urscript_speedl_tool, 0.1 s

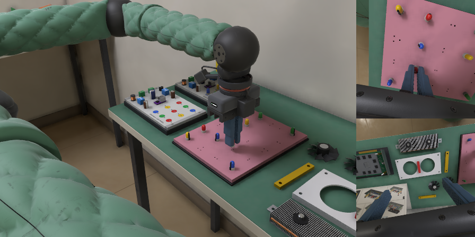R 310 212 420, 0 100 0, -68 0 74, 110. L 101 429 640, 0 100 0, 80 0 60, 8. Base. Camera 459, -3 50 87, 100 5 0

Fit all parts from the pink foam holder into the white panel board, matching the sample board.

speedl(in_tool([0.000, 0.000, 0.000, 0.00, 0.00, 0.00]), a=5) # right
rq_move(0) # right
speedl(in_tool([0.039, 0.004, -0.097, 0.01, 0.00, -0.26]), a=5) # left
rq_move(255) # left
set_base([0.000, 0.000, 0.00])
